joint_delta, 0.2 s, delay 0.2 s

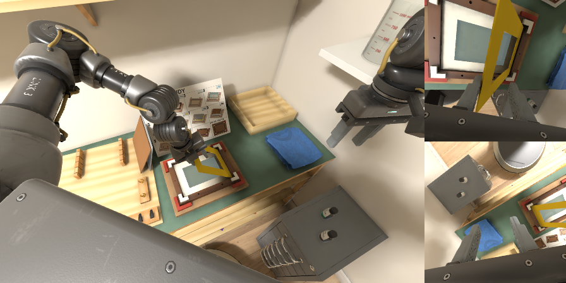R joints 132 24 -114 117 -68 32 157, 450 -170 462, 0 0 -100, -42 91 0, 50. L joints 96 39 -122 128 -47 -25 33, 440 194 207, 24 -25 -94, 65 -68 34, 45. Torso joints 840. Base. Head 20 52. Camera 121 26 769, 58 21 -79, 34 -94 0

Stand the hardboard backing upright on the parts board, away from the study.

R500499500500500500500500 L420560466497572433386500 B500500500 E500500
